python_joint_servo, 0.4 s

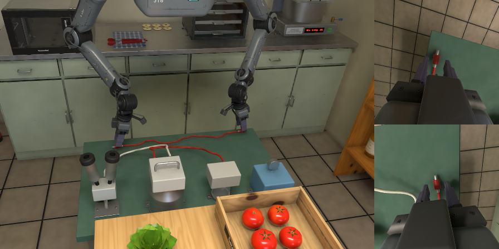R joints -28 30 -39 98 21 -66 114, 137 -266 42, 1 -26 -97, -100 -8 1, 40. L joints -33 41 -33 99 -1 -61 145, 103 344 44, -2 26 -97, 100 8 0, 40. Torso joints 697. Base. Camera 1336 -236 966, -80 19 -57, 20 98 5
right.servo_j([-0.496, 0.520, -0.684, 1.702, 0.373, -1.158, 1.991])
right.gripper.move(0.040)
left.servo_j([-0.583, 0.723, -0.575, 1.735, -0.025, -1.064, 2.529])
left.gripper.move(0.040)
torso.move(0.697)
base.move(0.000, 0.000, 0.000)

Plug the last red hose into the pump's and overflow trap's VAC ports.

right.servo_j([-0.468, 0.477, -0.677, 1.595, 0.332, -1.097, 2.026])
left.servo_j([-0.524, 0.682, -0.632, 1.623, 0.023, -1.014, 2.492])
